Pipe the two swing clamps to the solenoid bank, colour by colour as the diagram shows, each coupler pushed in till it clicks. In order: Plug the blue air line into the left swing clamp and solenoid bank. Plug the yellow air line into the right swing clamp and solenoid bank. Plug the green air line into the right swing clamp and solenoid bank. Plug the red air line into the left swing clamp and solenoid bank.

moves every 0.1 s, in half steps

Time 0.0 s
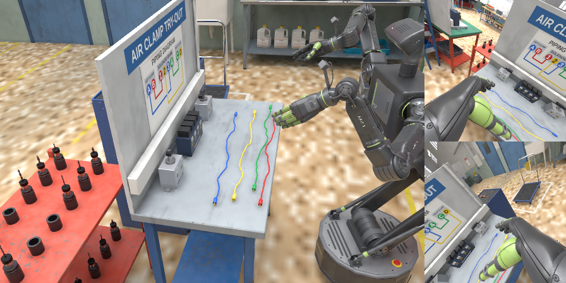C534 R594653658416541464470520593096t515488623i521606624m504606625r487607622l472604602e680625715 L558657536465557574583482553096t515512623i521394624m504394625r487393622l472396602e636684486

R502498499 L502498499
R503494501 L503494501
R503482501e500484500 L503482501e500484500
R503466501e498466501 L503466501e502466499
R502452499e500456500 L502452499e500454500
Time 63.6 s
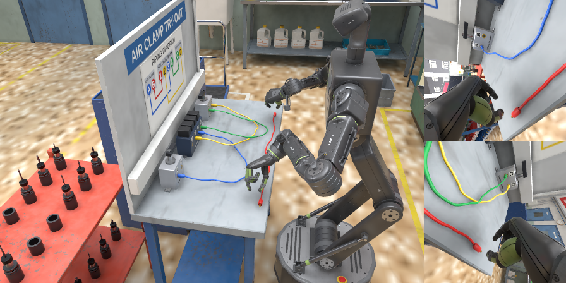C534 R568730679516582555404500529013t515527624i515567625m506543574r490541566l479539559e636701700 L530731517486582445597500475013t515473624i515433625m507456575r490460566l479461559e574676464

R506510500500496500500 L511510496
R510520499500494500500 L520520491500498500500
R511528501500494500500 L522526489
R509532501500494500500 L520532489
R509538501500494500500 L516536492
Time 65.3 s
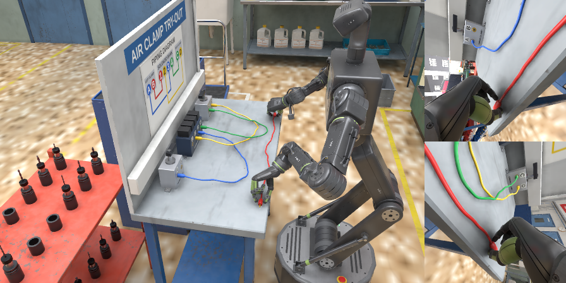C534 R570742680512582557402499521006t514532625i515564626m506543574r490541566l479539559e644700701 L535743515487582444597500477008t515469624i515437626m507456575r490460566l479461559e578679464

Rt501505500 Li500505500
Rt500505500i500494500 L502500499t500496500i501506500
Rt501506498i501493498 Lt500496500i501506500
R503502501t502517493i503481493m500500497r500500497l500500498 Lt501495499i501508498m500500499
Rt504528487i506471486 Lt502483494i503519492m500500497r500500497l500500498
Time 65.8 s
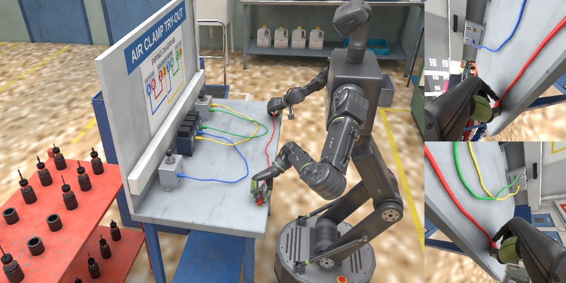C534 R570742680511582557402499521002t515536624i515561626m506543573r490541565l479539558e644700701 L535743515487582445597500477004t515466625i515440626m507456574r490460566l479461559e578679464

Rt504531485i506469484m500500497r500500497l500500497 Lt504472487i506529485
Rm500500497r500500497 Lt504469485i506531484m500500497r500500497l501500497
Rm500500497r500500497l501501498 Lt504469485i506531484m500500497r500500497
Rm500500497r500500497l501501498 Lm500500497r500500497l501499498
Ri506469485m500500497r500500497l501501498 Lt504470486m500500497r500500497l500500498
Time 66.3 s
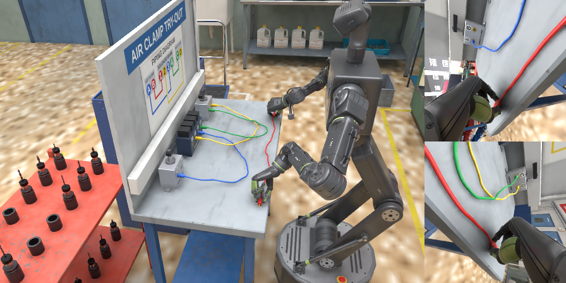C534 R570742680512582557402499522001t515537624i516561625m506544569r490541561l479540555e644699701 L535743515487582444597500477001t515465624i516441625m507456569r490460561l479460556e578679464

Lm500500497r500500497l500500498
Rm500500497r500501497l500500498
Lm500500497r500499497l500499498
Rm500500497r500501497l500500498
Lm500500497l500499498
R502498499 L503498501m500500497r499499498
R501486496m500501498r499501499l500501499 L503486503
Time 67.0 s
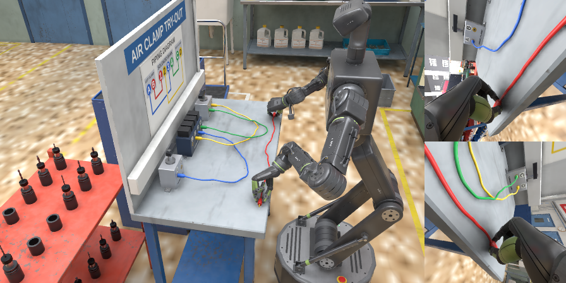C534 R570742680512582557402499521001t515537624i515561625m506544564r490542557l479541552e644699701 L535743515487582444597500477002t515465624i516441625m507456564r490459557l479459552e578679464

R493470492500498500500t504527488i506472487 L497470509500504500500
R466448486500486500500t503519493i504479492 L471448520500514500500t503477490i504525489m500499499r500499499l500499499
R443432479500476500500t502513496i503485495m500501499r500501499l500501499e445498505 L447434530500524500500t502485495i502517494
R434434467500472500500 L444436533500528500500t502486496i502515495r500498499
R437444455499470498500 L454446532500528500500t502483494i503518493
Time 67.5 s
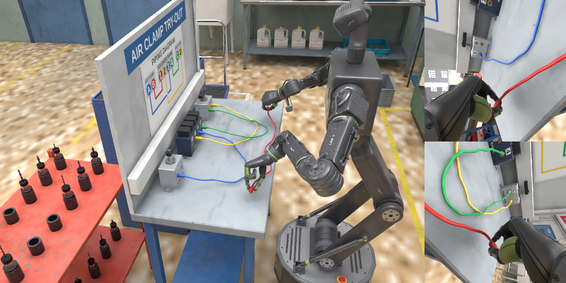C534 R559729674503582558400500506003t515535624i517561626m506545562r490543555l478542550e633700701 L526730521479582447593499462003t515466624i516440626m507455562r490458556l478458551e575675463

R448454445500472500500 L466456526500528500500t503479492i504522491
R457462440500472500500 L476464523500528500500t503476490i504524489
R466470435498470501500 L485470520500530500500t503478491i504523490
R472476433498470501500 L490476520500530500500t503476490i504524489
R480482433498472501500 L493480517502528499500t504473489i504527488
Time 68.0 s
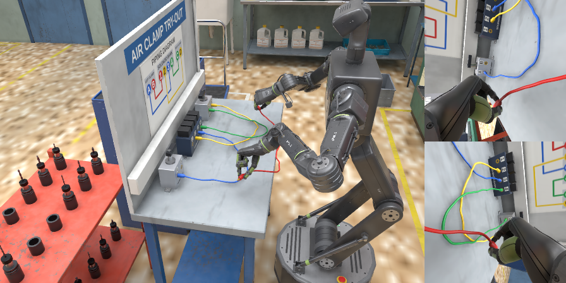C534 R547719657488582556402500479003t515535624i517560626m506546562r490543555l478542550e617705694 L518721527465582454579499438003t515465624i516441625m507455562r490457556l478458551e575669462

R480484433498472501500 L495484516502528499500t504475490i505525489
R468488435500472500500 L491488518500528500500t503483494i503517494
R455490439500472500500 L483490518500528500500t502486495i502515495
R447492442498470501500 L473492519500528500500
R443494441498470501500t504518493i502482493l500500501e453492478 L465494522502528499500t502482494i503519493
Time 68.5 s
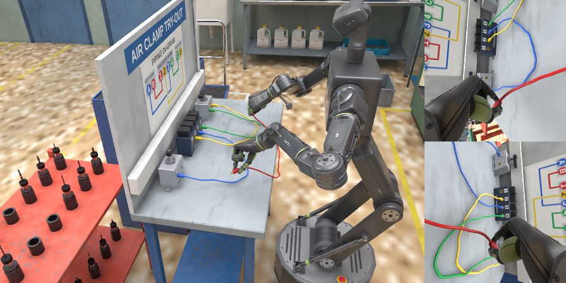C534 R535716639474582551412501453003t515535624i517560626m506546562r490543555l478542550e604707686 L513718533455582465559498420003t515465624i515440626m507455562r490457556l478458551e576665460

R443496443498472501500t504521492i502479492 L462496525502530499500t503479492i504522491
R443498443498472501500t504524490i503476490 L460496526500530500500t503476490i505525489
R443500443498470501500t504527488i505474488 L461498523500528500500t504473488i506527487
R442502445498470501500t505530486i506471486 L459500524500528500500t504470486i506530485e477498512
R441504448498472501500t505530486i503469484 L459502524500528500500t504469486i506531484
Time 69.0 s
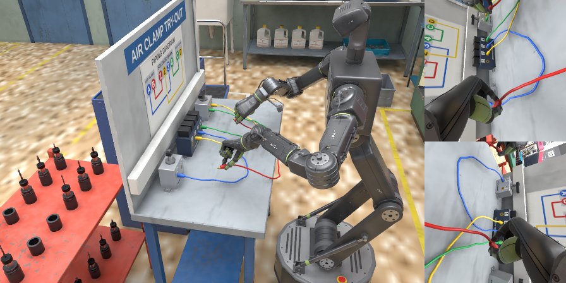C534 R518717622461583541428501431002t514536624i517560626m506546562r490543555l478542551e591704678 L501718539448583479535498406002t515465624i516441626m507455562r490457556l478458551e572666463

R441506448498472501500t506530486 L458504524500530500500
R439508448498470501500i506470485 L457508523502530499500
R438508451498470501500 L455508523502530499500
R438512453498472501500 L453510524500530500500
R437516455498472501500 L451512524500528500500
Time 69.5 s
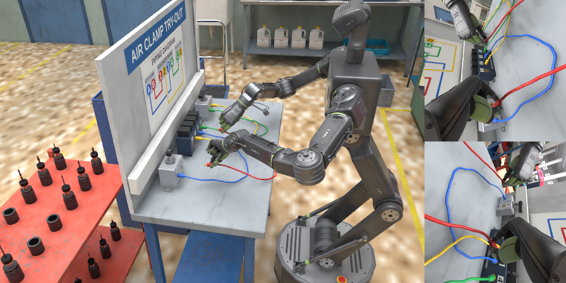C534 R500720607452583529450501414002t515536624i516560625m506546562r490543555l478542551e580700670 L487721546445583494508499400002t515465624i516441626m507455562r490457556l478458551e563668469

R434520460498470501500 L451516524500528500500
R434522465498470501500 L447520526501530502500
R432530474498472501500 L442528523501530502500
R434536486499474503500 L444534521501528502500
R451530497499482503500 L457528516501518502500
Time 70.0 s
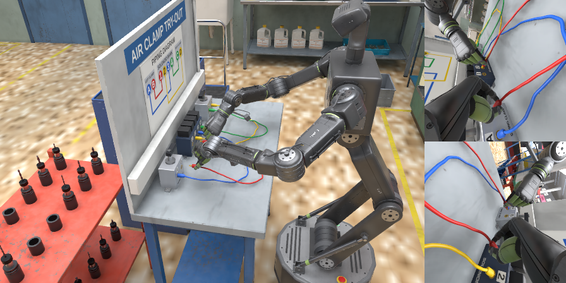C534 R481728597446583514475500403002t515536624i516560625m506546562r490543555l478542551e571693659 L471729552445583509482499402002t515465624i516441626m507455562r490457556l478458551e552675483

R470522504 L474520511t504476490i504524489
R489510506t505528488i505473487 L491508505t503484495i502516494
R501500504500500500500t504520493i503480492l500500499 L501498502500500500500t503486496i502515495
Rt504514495i502486495 Lt503486495
R503498501 Lt503485495
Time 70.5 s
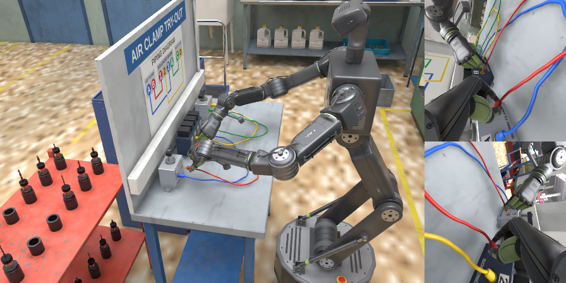C534 R476731598446583512478500403003t516535624i516560625m506546562r490543555l478542550e569692656 L467732553445583511479499402003t516466624i516441626m507455562r490457556l478458551e549678488

Rt503515495l501500500
Rt501515495 L503498501
R499496504500502500500 L499496503
R492496509 L489496504
R488496508500502500500 L485494505
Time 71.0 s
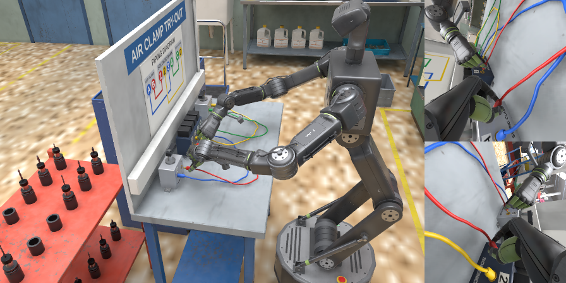C534 R475731599446583513477500403003t516535624i515560625m506546562r490543555l478542550e569692655 L466732553445583511479499402003t516466624i516440626m507455562r490457556l478458551e548678489

R487498506 L485496507
R491496505 L490496503
hold
Rt501518493i503482493 Lt500482494i503519493
Rt502521492i504479492 Lt501479492i504522491
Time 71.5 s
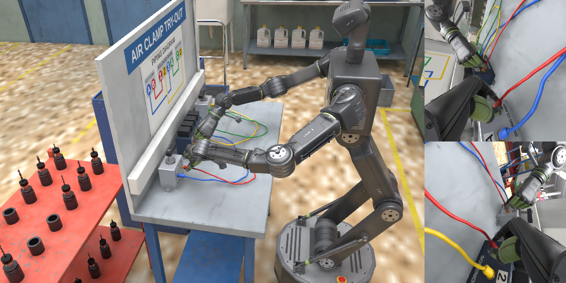C534 R473731599446583513477500403003t516535624i515560625m506546562r490543555l478542550e568691654 L464732554446583511479499402003t516466624i516440626m507455562r490457556l478458551e547678491

Rt502525489i505475489 L499498503t502475490i505525489
R499498504t502528487i505472487 Lt503472487i506529486
R497498505t503531486i505469485 L496498501t503469485i506531484
R494498506501502502500 L492498501
R490498508 L490496501t502470486
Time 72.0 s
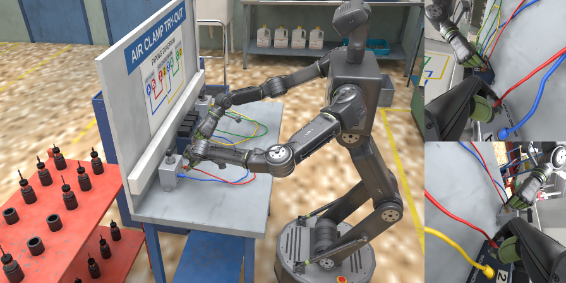C534 R473731599446583513476500403002t516536624i516560625m506546562r490543555l478542550e567690653 L463732554446583511479499402002t517464624i516440626m507455562r490457556l478458551e546678492

R489498510t502530486 L488496502i506532484
R485498511 L484496503
R485500513501502502500 L482496502
R487498513 L484498501499498504500
R487498513
